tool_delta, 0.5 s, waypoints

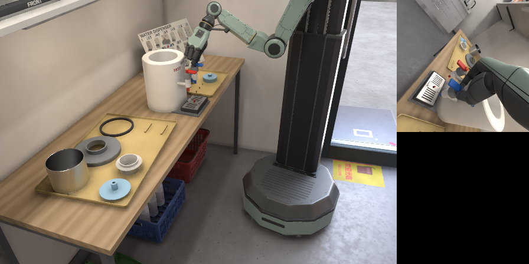R -42 650 1615, -26 96 11, -46 -2 -89, 2, tips 18 41 149, 21 71 151, 8 53 90, -13 48 80. Base. Camera 1683, -2 55 83, 100 4 0

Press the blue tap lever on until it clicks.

R497501490501501500498t504524492i504475491m500500500r500500500 B500500500
